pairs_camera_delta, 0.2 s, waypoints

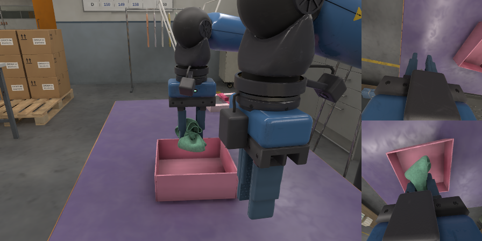R 23 32 571, 1 93 37, 100 -3 5, 27. L 91 96 315, 0 93 36, -16 -35 92, 24. Base. Camera 340, -1 -93 -36

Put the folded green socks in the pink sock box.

R: position x=+2 y=+11 z=-4 rotation rx=-0.5 ry=-0.3 rz=-0.1 grip=-1 | L: position x=+1 y=+0 z=+1 rotation rx=-0.6 ry=+0.1 rz=-0.2 | base forward=+0 left=+0 turn_left=+0.0
